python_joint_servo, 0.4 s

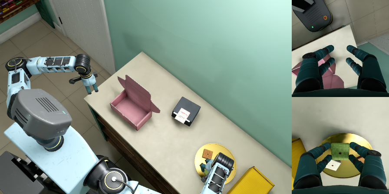R joints 74 79 -99 83 90 -65 -73, 425 -509 48, 0 0 -100, 22 98 0, 43, tips 18 -30 131, 19 29 131, -19 29 131, -19 -30 131. L joints 46 63 -52 126 74 -98 -65, 383 232 149, 0 -1 -100, 50 86 -1, 29, tips 19 22 131, 19 -23 131, -19 -23 131, -19 23 131. Torso joints 732. Base. Camera 54 -388 1270, 37 28 -89, 62 -79 1
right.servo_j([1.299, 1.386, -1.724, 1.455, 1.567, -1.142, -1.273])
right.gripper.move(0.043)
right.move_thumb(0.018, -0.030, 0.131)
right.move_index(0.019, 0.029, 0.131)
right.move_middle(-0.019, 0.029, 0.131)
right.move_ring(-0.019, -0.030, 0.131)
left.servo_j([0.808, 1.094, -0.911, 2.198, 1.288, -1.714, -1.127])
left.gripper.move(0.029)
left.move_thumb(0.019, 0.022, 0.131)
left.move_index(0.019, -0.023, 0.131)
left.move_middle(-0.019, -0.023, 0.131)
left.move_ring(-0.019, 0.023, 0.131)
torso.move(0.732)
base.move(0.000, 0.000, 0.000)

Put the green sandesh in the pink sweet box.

right.servo_j([1.374, 1.478, -1.634, 1.790, 1.473, -1.276, -1.050])
right.gripper.move(0.028)
right.move_thumb(0.018, -0.028, 0.130)
right.move_index(0.019, 0.024, 0.130)
right.move_middle(-0.019, 0.024, 0.130)
right.move_ring(-0.019, -0.025, 0.130)
left.servo_j([0.808, 1.093, -0.911, 2.196, 1.287, -1.714, -1.128])
left.gripper.move(0.030)
left.move_thumb(0.019, 0.023, 0.131)
left.move_index(0.019, -0.023, 0.130)
left.move_middle(-0.019, -0.022, 0.131)
